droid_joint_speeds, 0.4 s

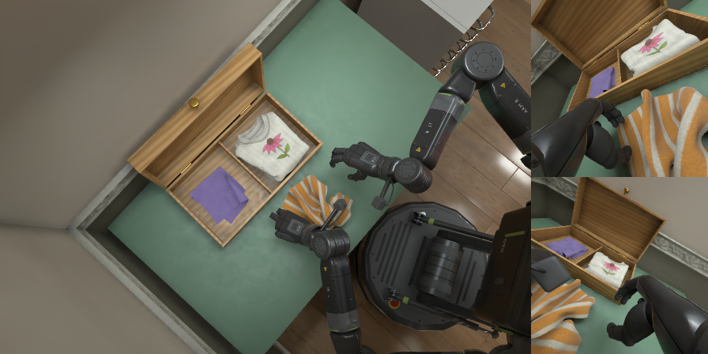R joints 98 38 -95 121 41 -88 110, 513 -104 892, 20 15 -97, 93 -34 14, 42, tips 15 18 124, 23 75 125, 6 75 125, -10 40 66, -22 39 60. L joints 75 28 -74 92 39 -73 57, 596 77 806, 1 0 -100, -99 11 -1, 41, tips 15 -19 124, 24 -75 125, 7 -75 125, -10 -41 66, -21 -39 60. Torso joints 212. Base. Camera 639 171 2115, 5 -14 -99, -93 -36 0

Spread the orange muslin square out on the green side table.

[0.00, 0.00, 0.00, 0.00, 0.00, 0.00, 0.00, 0.56, 0.000, 0.000, 0.000, 0.000, 0.000, 0.000, 0.000, 0.000, 0.000, 0.000, 0.000, 0.000, 0.000, 0.000, 0.000, -0.04, 0.00, -0.02, -0.01, -0.06, 0.04, 0.02, 0.56, 0.000, 0.000, 0.000, 0.000, 0.000, 0.000, 0.000, 0.000, 0.000, 0.000, 0.000, 0.000, 0.000, 0.000, 0.000, 0.000, 0.000, 0.000, 0.000]
